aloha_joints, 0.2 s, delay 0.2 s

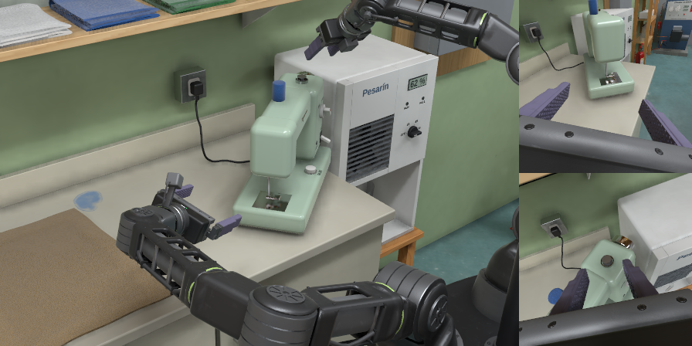R joints -16 20 13 72 127 -59 43, 684 -149 377, 74 -12 -66, -16 -99 0, 55. L joints -78 -49 -87 102 2 61 77, 496 301 199, 44 -84 -33, -89 -36 -28, 110. Torso joints 527. Camera -505 941 935, 69 -53 -49, -60 -80 1
[-1.353, -0.861, -1.512, 1.780, 0.026, 1.071, 1.348, 1.00, -0.272, 0.344, 0.219, 1.260, 2.212, -1.028, 0.748, 0.50, 0.527]

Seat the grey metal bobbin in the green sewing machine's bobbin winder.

[-1.353, -0.860, -1.512, 1.780, 0.026, 1.071, 1.348, 1.00, -0.276, 0.338, 0.222, 1.262, 2.215, -1.040, 0.748, 0.50, 0.527]
